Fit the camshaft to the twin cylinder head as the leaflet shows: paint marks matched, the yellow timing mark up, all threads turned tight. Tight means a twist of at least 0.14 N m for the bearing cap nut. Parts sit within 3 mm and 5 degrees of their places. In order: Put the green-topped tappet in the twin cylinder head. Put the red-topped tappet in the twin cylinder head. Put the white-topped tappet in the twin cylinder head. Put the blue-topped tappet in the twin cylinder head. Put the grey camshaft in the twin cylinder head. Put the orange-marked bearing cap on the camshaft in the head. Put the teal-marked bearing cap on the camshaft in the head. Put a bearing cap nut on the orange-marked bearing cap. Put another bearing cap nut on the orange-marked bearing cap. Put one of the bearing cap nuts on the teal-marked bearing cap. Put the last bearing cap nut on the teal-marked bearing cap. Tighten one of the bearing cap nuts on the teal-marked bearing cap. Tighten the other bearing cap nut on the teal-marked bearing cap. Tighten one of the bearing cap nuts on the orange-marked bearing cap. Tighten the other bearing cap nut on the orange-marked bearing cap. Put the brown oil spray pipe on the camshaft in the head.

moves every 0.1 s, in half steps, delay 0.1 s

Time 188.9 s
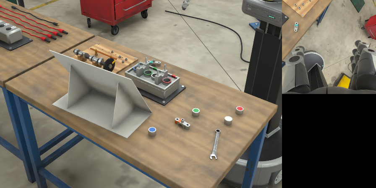C536 R552668702464586536508465593152t500408676i530590678m500590678r470590678e650542676

hold
Ri500503499r500503499
Ri500513494r500513494
Ri500520490r500520490
Ri500528483r500528483
Ri500521485r500521485
Ri500511491r500511491
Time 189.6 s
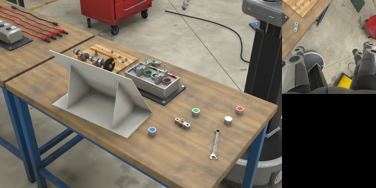C536 R552668701464586536508465593152t500407676i530616665m500590678r470616665e650542676

Ri500505496r500505496
Ri500509492r500509492
Rt500501500i500507494m500499500r500507494
R500510478494496498500t500509500m500491500
R501524446485490494500t500512500m500488500
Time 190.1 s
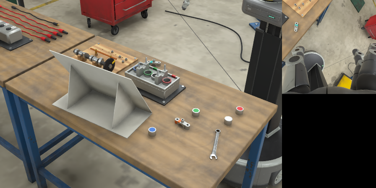C536 R552669701464587535507465594152t500408676i530624658m500589678r470624658e650542676

R502534421482486490500t500511499m500489499
R501538409480484490500t500509499m500490499
R502542408480482492500t500507500m500489500
R502542408479482493500t500507500m500488500
R502542406481482494500t500507500m500488500
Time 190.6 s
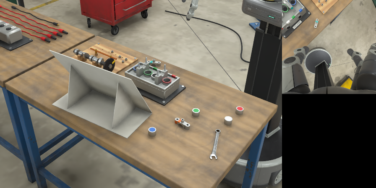C536 R553679678468594515491481598123t500424676i530625657m500570678r470625657e643542675

R501542403483482495500t500507500m500488500
R501544403483482495500t500508500m500488500
R501544403484482496500t500508499m500488500
R501542403486482498500t500509499m500488500
R501542403487482501500t500509500m500488500
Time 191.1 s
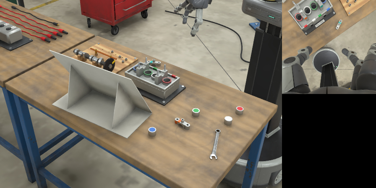C536 R554691650472596496475496597094t500434676i530625657m500551678r470625657e630544671

R503544404488484504500t500509500m500488500
R504544402490484504500t500510500m500488500
R504542402490484504500t500510500m500495500
R504542402491484507500t500510500m500496500
R503544404492484510500t500512500m500498500
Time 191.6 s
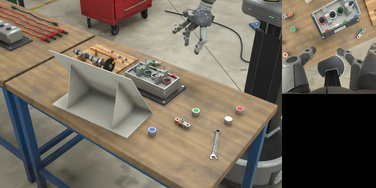C536 R554703623471594483460504592066t500447676i530625657m500537678r470625657e616550661

R503542404491484511500t500512500
R503542404492486514500t500511500
R503542404493486517500t500504499i500499501m500491498r500499501
R506544403492486518500t500503500i500500499m500499500r500500499
R504544402492488520500t500505499i500499500m500494499r500499500
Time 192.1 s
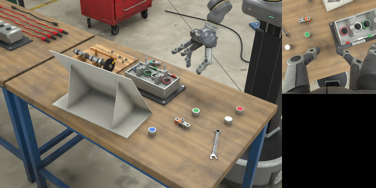C536 R555715596463589472446504584048t500460676i530624657m500531677r470624657e611560637

R502542406493488523500t500503500i500501498m500504501r500501498
R505542405492488525500i500503497r500503497
R505544405491488527500i500503497r500503497
R504544406493488527500
R503540425493492523500i500503497r500503497
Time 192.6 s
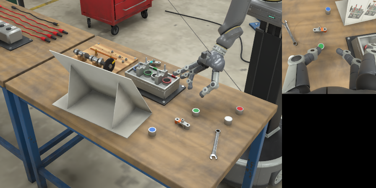C536 R556727569450577462437497577047t500463675i530619662m500534678r470619662e616577611

R504536454494496515500i500506495r500506495
R500526478496498509500
R499512491i500505496r500505496
R501504498i500503497r500503497
hold
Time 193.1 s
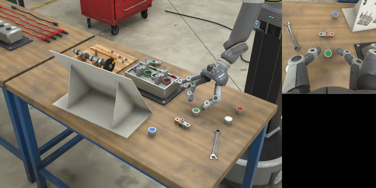C536 R556734560444571458435493575048t500463675i530623658m500534678r470623658e620590598

hold
R498516499
R500532500500498500500e496530483
R500536500e497536481
R501534498e494534484
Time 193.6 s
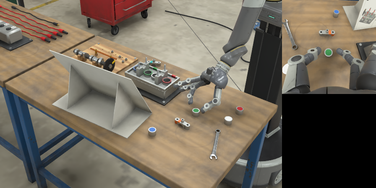C536 R556738560444571457434493575048t500463675i530625657m500534678r470625657e620593597

R500532500e492532488
R499528502e493526491
R500516500e496516494
Re498504499
hold
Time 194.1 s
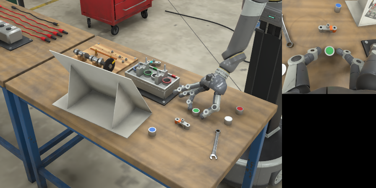C536 R556746559444571457434493575048t500463675i530625657m500534678r470625657e618601593

Rt500503500m500496500
Rt500504500m500495500
Rt500504500m500495500
Rt500504500m500495500
Rt500504500m500495500
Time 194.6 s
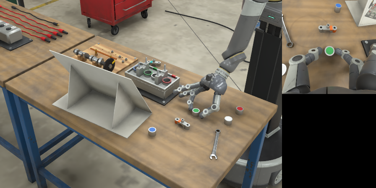C536 R556746560444571457434493575039t500467675i530625657m500530678r470625657e618601594

Rt500504500m500495500
Rt500504501m500495500
Rt500504501m500495500
Rt500504500m500499500
Rt500504499i500498501m500493498r500498501
Rt500508497i500493506m500485495r500493506
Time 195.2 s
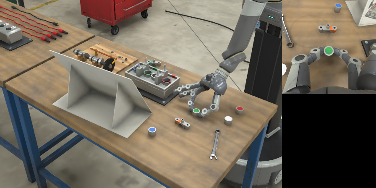C536 R556746560444571457434493575030t500472676i530624657m500525679r470624657e618601594

Rt500512495i500493506m500478491r500493506
Ri500492506m500479492r500492506
Rt500514495i500492506m500479492r500492506
Rt500514496i500492506r500492506
Ri500492505r500492505
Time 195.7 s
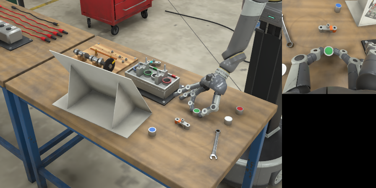C536 R556746559444571457434493575027t500473675i530614666m500523678r470614666e618601594

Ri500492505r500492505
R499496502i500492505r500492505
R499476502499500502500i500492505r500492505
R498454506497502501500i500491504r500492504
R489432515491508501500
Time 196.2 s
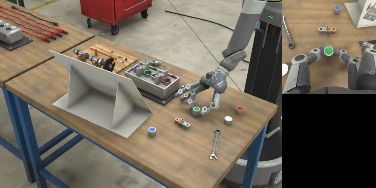C536 R556742560443570457434493575027t500473676i530601673m500523678r470601673e618599594

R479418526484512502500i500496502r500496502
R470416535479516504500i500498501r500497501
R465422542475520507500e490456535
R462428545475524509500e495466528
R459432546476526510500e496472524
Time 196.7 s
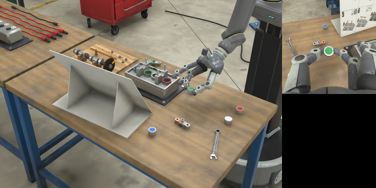C536 R549720569434560454446505584027t500473676i530595676m500523678r470595676e617584605

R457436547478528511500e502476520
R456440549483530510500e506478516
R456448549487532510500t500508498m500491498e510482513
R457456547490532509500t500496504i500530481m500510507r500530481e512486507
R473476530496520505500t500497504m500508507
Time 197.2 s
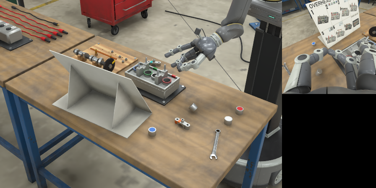C536 R537703582418546466470517594000t500485673i530596676m500504672r470596676e617576611

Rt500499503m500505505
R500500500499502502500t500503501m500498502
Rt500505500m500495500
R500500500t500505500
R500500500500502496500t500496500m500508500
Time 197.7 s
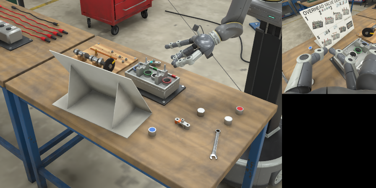C536 R534701585416545470476518595000t500485676i530624657m500509678r470624657e618575611

R504504495500504485500t500486500m500518500
R508508490498508473500t500478500m500525500
R508510490497510466500
R509510489497510464500
R509510489497510466500
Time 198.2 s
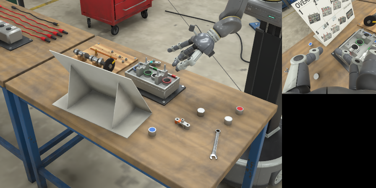C536 R536703583425561475487524596042t500467676i530624657m500532678r470624657e619570617

R510510487495512465500
R509512489495512465500
R508512490494512467500
R509512489492512466500
R510512487492512466500
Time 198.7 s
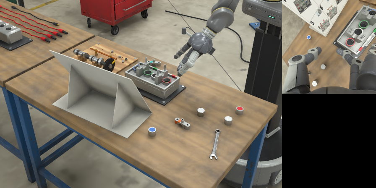C536 R539707580442579479505530595047t500464676i530624657m500534678r470624657e618566622

R509512489491514468500
R511514489489514469500
R511514489489514469500
R508514490489514469500
R510516487489514469500
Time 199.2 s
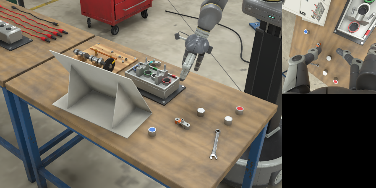C536 R543711577468592476530534589047t500464676i530624657m500534678r470624657e616567622

R509518489489516469500
R511516489488516471500
R511518489486516470500
R512518488486518470500
R511518489485518472500
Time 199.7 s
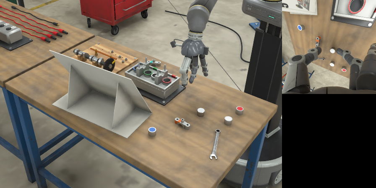C536 R546716573490594469553532578047t500464676i530624657m500534678r470624657e607572622

R512518488487518475500
R514520488487518473500
R514520486485518472500
R514520486485520472500e456526517
R514520488487520473500e458526517
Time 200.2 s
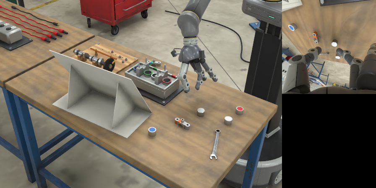C536 R551722569507590457574524563047t500464676i530624657m500534678r470624657e597578624

R514522488487520475500e462528513
R514522486487520475500e466530510
R517522485487520473500e466532510
R516522487489520474500
R517522485489520474500
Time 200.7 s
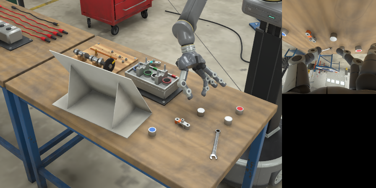C536 R555727564519581444589509544047t500464676i530624657m500534678r470624657e587586627

R517524485489520474500
R514524488490518476500
R510526491492512484500
R506524496496506490500
R505516498498502495500
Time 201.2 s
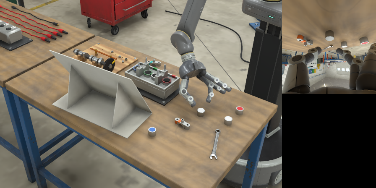C536 R559734561526571435595493530047t500464676i530624657m500534678r470624657e580596629

R503508499
R500502500500502500500
hold
R500500500500500500500
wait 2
R501514503
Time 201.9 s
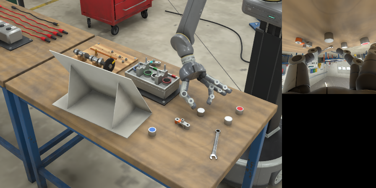C536 R559736561526570434595491529047t500464676i530624657m500534678r470624657e578598629

R501530503
R502536501
R501536503
R501532503
R500526500
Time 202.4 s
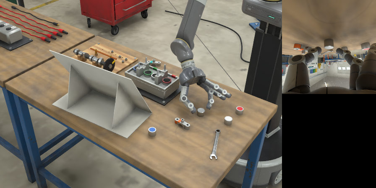C536 R560743561526570434595491529047t500464676i530624657m500534678r470624657e576604628

R500516500
hold
Rt500499500
Rt500504500m500495500
Rt500505500
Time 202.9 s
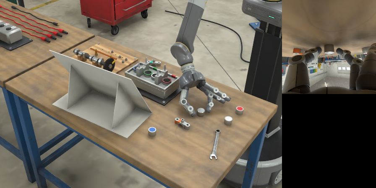C536 R560747561526570434595492529047t500464676i530624657m500534678r470624657e575607627

Rm500495500
Rt500505500m500495500
R502502501t500505500m500495500
Rt500505500m500495500
Rt500505500m500494500
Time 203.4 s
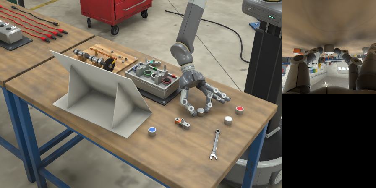C536 R559747561526570434596492528033t500470676i530624657m500526678r470624657e575607628

Rt500505500m500494500
Rt500503499m500495498
Rt500509497i500497503m500486495r500496503
Rt500515494i500493506m500477490r500493506
Rt500517494i500491508m500476490r500493506
Ri500492506m500475490r500492506
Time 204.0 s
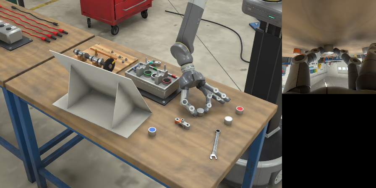C536 R559747561526570434596492528028t500472676i530622660m500523678r470621660e575607627

Ri500492506r500492506
Ri500494505r500492506
Rr500492505
Ri500499500r500492505
R500498500502498501500i500498501
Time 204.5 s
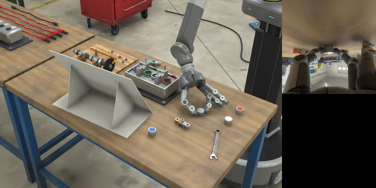C536 R560747561526570434595491528027t500473675i530609670m500523678r470609669e575607627

R502490501506494507500i500495503r500493504
R504480502510490513500t500511497i500493504m500482494
R506480500515486517500t500510497m500485495
R506486500519482521500t500508498i500496502m500488496r500497501
R506490502521480524500t500510497i500497502m500485495
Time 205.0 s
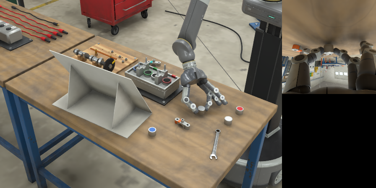C536 R560744562524577441594497535027t500473675i530602673m500523678r470600674e580601624

R508490501521480524500t500511497i500497501m500482494r500498501
R508492501521482522500t500513496m500480493r500497501
R508496501521482522500t500515495m500477491
R508496501521480524500t500516494i500497501m500475490
R509496504521480524500i500496501r500499500
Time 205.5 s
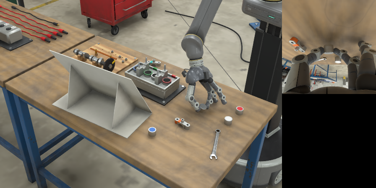C536 R562742563516590459586508551027t500473676i530598675m500523678r470596676e594593613

R509498504521482524500
R510500502521482524500t500516495
R510500502522482524500
R510500502522482524500
R510500502521480524500
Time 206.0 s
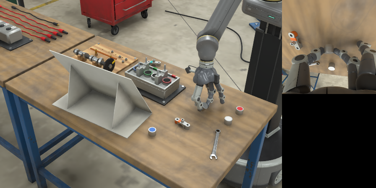C536 R564742564499598481571514569027t500473675i530594676m500523678r470594676e612591602

R509500504521480524500
R511502505521482524500
R512502503521482524500
R511502505522482524500
R509502504522482524500
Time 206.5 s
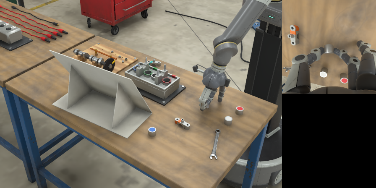C536 R566742565479598497553514584027t500473675i530594676m500523678r470594676e635595591

R509504504521480524500
R511504505521480524500
R510504506521482524500
R510506506520482525500
R510508506522480526500
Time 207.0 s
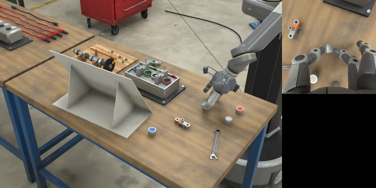C536 R568742566460591509536507593027t500473675i530594676m500523678r470594676e662609584

R510508506522480524500
R508510506521482524500
R508510506519484523500
R507510505516484520500
R506512502511488515500
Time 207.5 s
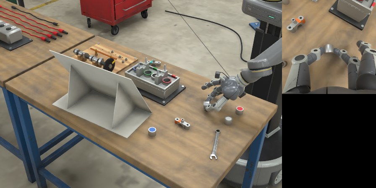C536 R570744568436575516516492598027t500473675i530594676m500523678r470594676e686630585

R503514503507494509500
R502514501
hold
Rt500511496m500481493
Rt500504499m500493498
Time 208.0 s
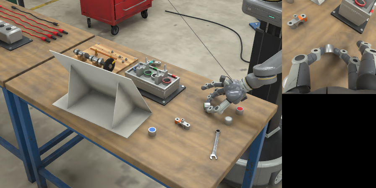C536 R571746568430569517511487599027t500474675i530594676m500523678r470595676e693640587

Rt500499500m500501500
Rt500497500m500501500
Rt500496500m500502499
Rt500494500m500502499
Rt500489501i500514493m500508500r500511494
